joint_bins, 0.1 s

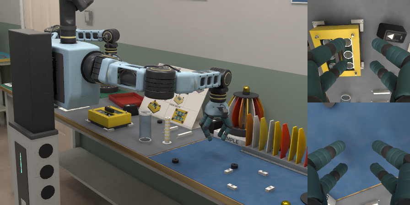R joints 74 94 -77 104 -89 86 39, 384 -489 102, -1 1 -100, -87 49 1, 35, tips 19 -25 131, 19 25 131, -19 25 131, -19 -25 131. L joints 107 60 -96 123 -78 93 60, 390 199 186, 0 0 -100, 100 -5 0, 34, tips 19 25 131, 19 -25 131, -19 -25 131, -19 25 131. Torso joints 653. Base. Camera -707 -1413 604, 63 73 -26, 76 -64 2

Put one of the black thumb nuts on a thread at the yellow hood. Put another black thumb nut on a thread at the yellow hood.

128 129 128 129 128 128 129 79 128 128 128 128 128 128 128 128 128 128 128 128 128 129 128 129 128 128 128 78 128 128 128 128 128 128 128 128 128 128 128 128 128 133 119 128
